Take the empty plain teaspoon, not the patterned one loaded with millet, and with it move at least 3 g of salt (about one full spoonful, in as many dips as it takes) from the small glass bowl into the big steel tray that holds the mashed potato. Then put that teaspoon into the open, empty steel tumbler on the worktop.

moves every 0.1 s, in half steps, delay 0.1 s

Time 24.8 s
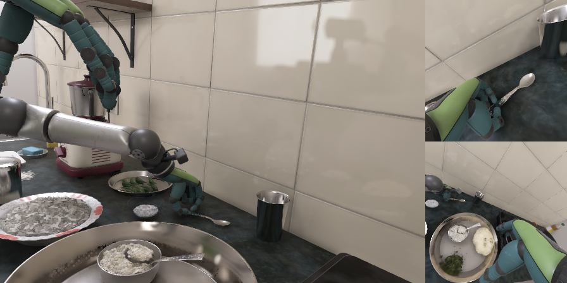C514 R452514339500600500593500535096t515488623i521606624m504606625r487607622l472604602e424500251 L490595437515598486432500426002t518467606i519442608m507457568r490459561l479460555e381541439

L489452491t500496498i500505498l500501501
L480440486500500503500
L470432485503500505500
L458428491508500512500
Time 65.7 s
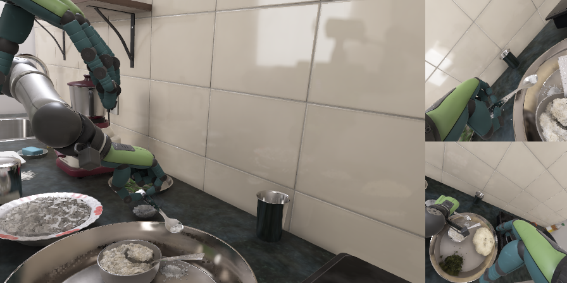C514 R452514339500600500593500535096t515488623i521606624m504606625r487607622l472604602e424500251 L468568399518594529418531452002t518467607i519442608m506456568r491459561l479460555e385518441

L508484491537512497500
L506484490537512497500
L505486488538510498500
L505488485538510498500
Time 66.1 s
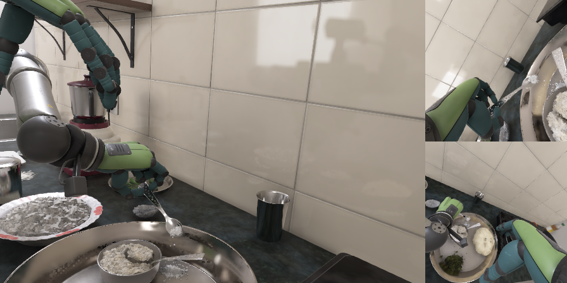C514 R452514339500600500593500535096t515488623i521606624m504606625r487607622l472604602e424500251 L470564398524582552415544470002t518467607i519442608m506456568r491459561l479460555e389513434

L506488484535512499500e514482465
L504488483535512499500e511482465
L503490481537510497500
L503492481532510496500e509504474
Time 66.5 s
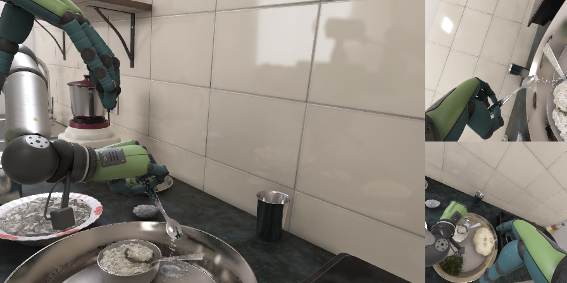C514 R452514339500600500593500535096t515488623i521606624m504606625r487607622l472604602e424500251 L471561395530564571414550491002t518467607i519442608m506456568r491459561l479460555e391509426

L502494486528508498500e506514484
L501498493517504499500e502512494
L501500496506502500500
hold
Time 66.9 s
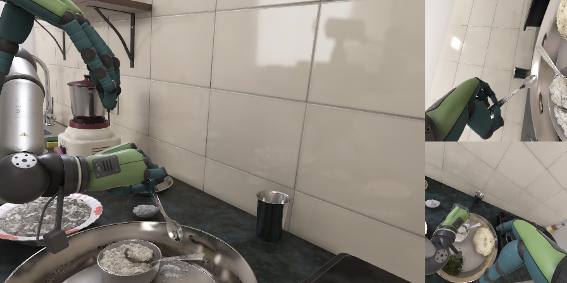C514 R452514339500600500593500536096t515488623i521606624m504606625r487607622l472604602e424500251 L472559393534551579415552503002t518467607i519442608m506456568r491459561l479460555e393511422

L500500500
hold
hold
hold
L500486500492492506500e499508504
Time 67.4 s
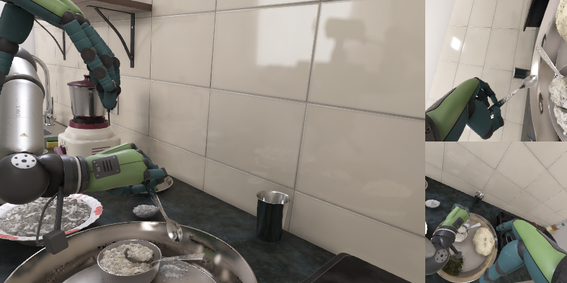C514 R452514339500600500593500536096t515488623i521606624m504606625r487607622l472604602e424500251 L472559393534551579415552504002t518467607i519442608m506456568r491459561l479460555e393511422

L504470501484484513500e499510504
L512460505487484515500
L522454511493490515500e501496496
L535458514507502511500e499500502
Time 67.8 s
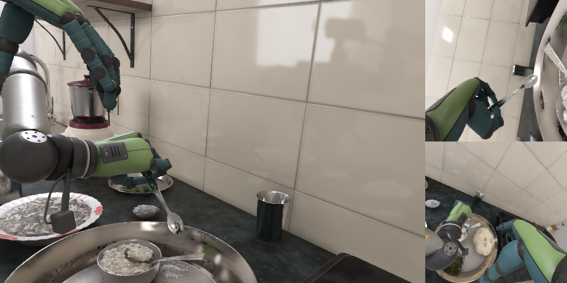C514 R452514339500600500593500535096t515488623i521606624m504606625r487607622l472604602e424500251 L472554393524559577411546492002t518467607i519442608m506456568r491459561l479460555e393512422

L546468520520516507500
L548474520527524502500
L547476519528526501500
L545478518530526502500
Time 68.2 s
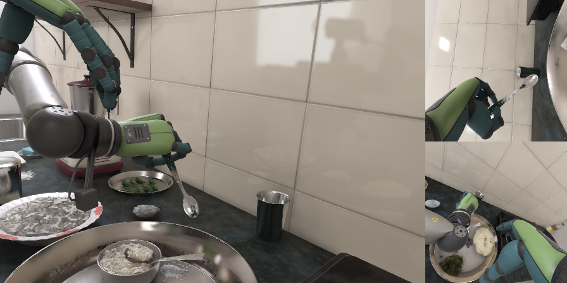C514 R452514339500600500593500535096t515488623i521606624m504606625r487607622l472604602e424500251 L481546397527551582409540505002t518467607i519442608m506456568r491459561l479460555e393510423

L547478516530526502500
L545480515527526502500
L544480514526526501500e495480509
L544482514526526501500
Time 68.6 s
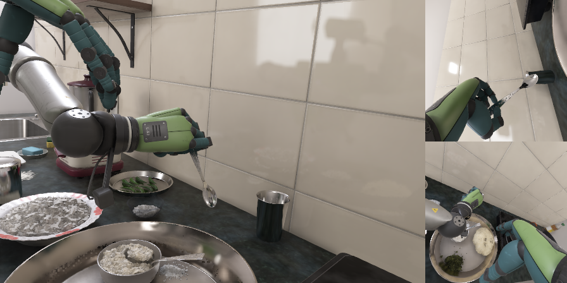C514 R452514339500600500593500535096t515488623i521606624m504606625r487607622l472604602e424500251 L492541401542533584411535531002t518467607i519442608m506456568r491459561l479460555e392507425

L544482514527526502500
L542482512530526502500
L541484511528526501500
L541486511527526502500e494508516
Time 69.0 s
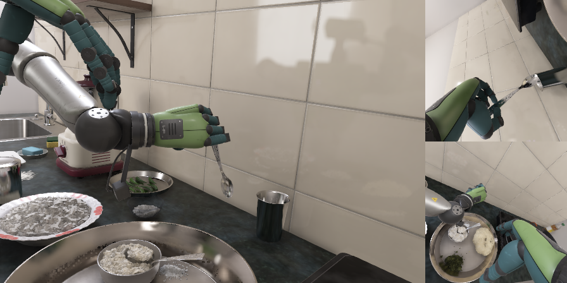C514 R452514339500600500593500535096t515488623i521606624m504606625r487607622l472604602e424500251 L502536403558516580419525553002t518467607i519442608m506456568r491459561l479460555e391503426

L539486512527526502500
L539488512527526502500
L538488511527526502500e497514513
L536488510527526502500e498520512
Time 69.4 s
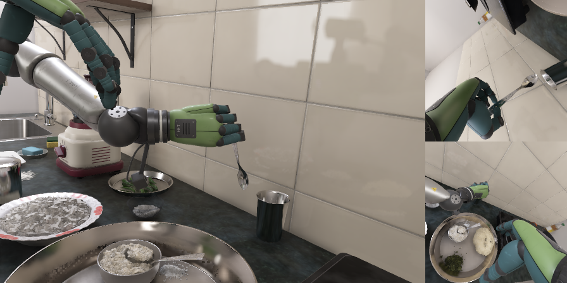C514 R452514339500600500593500536096t515488623i521606624m504606625r487607622l472604602e424500251 L512532405572501569431510571002t518467607i519442608m506456568r491459561l479460555e390504428

L536492513527526502500
L539504512526524501500
L540520515523522501500
L530536517514514502500
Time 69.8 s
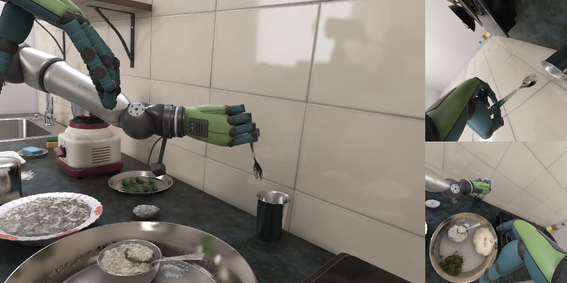C514 R452514339500600500593500535096t515488623i521606624m504606625r487607622l472604602e424500251 L521530407583489554445493583002t518467607i519442608m506456568r491459561l479460555e391509429

L518540516507506501500
L508526506
hold
hold
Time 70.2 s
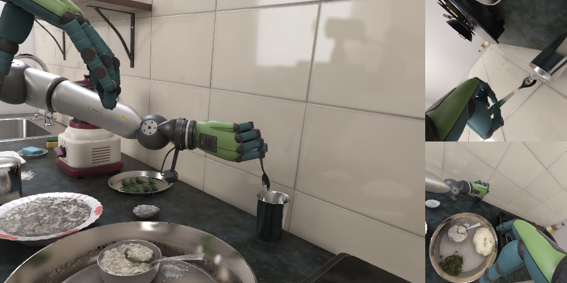C514 R452514339500600500593500535096t515488623i521606624m504606625r487607622l472604602e424500251 L526538410587486547451487586002t518467607i519442608m506456568r491459561l479460555e392519426

hold
L507508498499500507500
L513518498497502513500
L511530496
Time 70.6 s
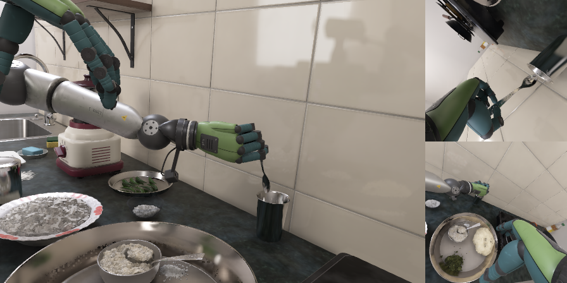C514 R452514339500600500593500535096t515488623i521606624m504606625r487607622l472604602e424500251 L527539410587489547452486586002t518467607i519442608m506456568r491459561l479460555e392519425

L504540501
L500544503
L499542502
L499542502
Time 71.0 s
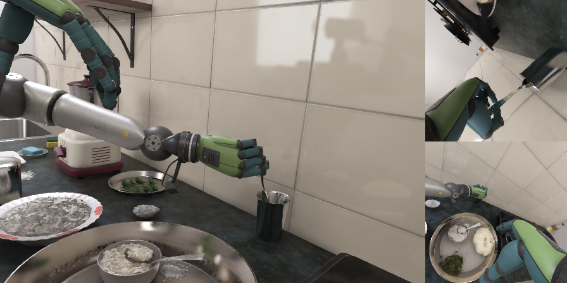C514 R452514339500600500593500535096t515488623i521606624m504606625r487607622l472604602e424500251 L528547410588492547453485587002t518467607i519442608m506456568r491459561l479460555e392525420

L500542503
L502536501
L502526501
L500520500
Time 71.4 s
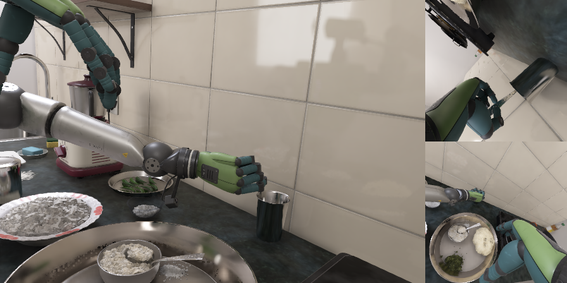C514 R452514339500600500593500535096t515488623i521606624m504606625r487607622l472604602e424500251 L528556410588492547453485587002t518467607i519442608m506456568r491459561l479460555e393530415

L500516503
L500516503
L499514502
L500508500
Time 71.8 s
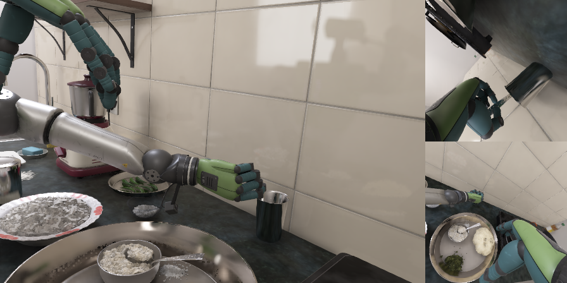C514 R452514339500600500593500535096t515488623i521606624m504606625r487607622l472604602e424500251 L528559411588492547453485587002t518467607i519442608m506456568r491459561l479460555e393533410

hold
hold
L500500500
Lm500500501l500500501
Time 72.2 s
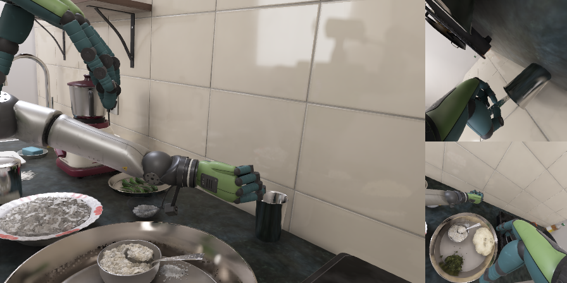C514 R452514339500600500593500536096t515488623i521606624m504606625r487607622l472604602e424500251 L528560411588492547453485587002t518467607i519442608m506456568r491459561l479460555e393534408

Lt500499500i500501499m500500502r499500501
Lt500505499i499493499m500500502r500500502l500501503
Lt499507500i498488499m500500502r500499503l500502503
Lt499509501i498489500m500500502r500500502l500501503
Lt499506501i499494500m500500502r500500502
